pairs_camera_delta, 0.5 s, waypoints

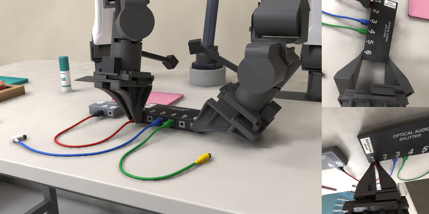R -50 20 758, -8 99 10, 84 12 -53, 9. L 81 25 726, -44 71 54, 53 -28 80, 60. Camera 256, -4 -96 -29

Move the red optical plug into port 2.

R: position x=-39 y=+2 z=-76 rotation rx=-14.6 ry=+4.0 rz=+7.3 grip=-9 | L: position x=+0 y=+0 z=+0 rotation rx=-0.3 ry=+0.4 rz=+0.3 grip=-10
